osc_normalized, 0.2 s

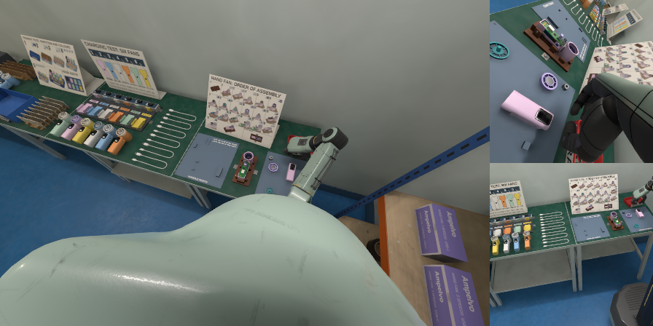R 630 -66 880, 21 -12 -97, 12 99 -9, 4, tips 22 39 129, 24 73 131, 8 52 90, -13 48 80. Base. Head 19 60. Camera 93 22 1649, 47 16 -87, 32 -95 0

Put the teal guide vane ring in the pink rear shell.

[-0.279, 0.112, -0.023, 0.054, 0.076, -0.056, 0.93, 0.000, 0.000, 0.000, 0.000, 0.000, 0.000, 0.000, 0.000, 0.000, 0.000, 0.000, 0.000, 0.000, 0.000, 0.000, 0.000, 0.000]
